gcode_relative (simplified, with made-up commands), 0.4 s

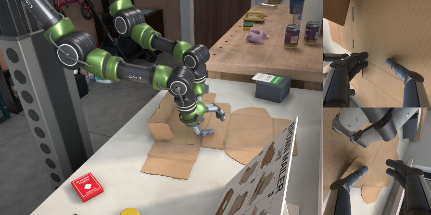R 675 -41 59, 48 60 -64, 39 50 77, 40, tips 0 -30 146, 12 28 147, -12 28 147. L 592 7 33, 11 -51 -85, -17 84 -52, 39, tips 0 28 145, 12 -28 146, -12 -28 146. Base. Camera 882 -861 607, -39 78 -49, 91 40 -8

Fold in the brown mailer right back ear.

T1 G91 G1 X4.7 Y2.8 Z-9.5 A0.0 B0.0 C0.0 S40.7
T2 G91 G1 X-0.3 Y0.1 Z0.2 A0.0 B0.0 C0.0 S65.9
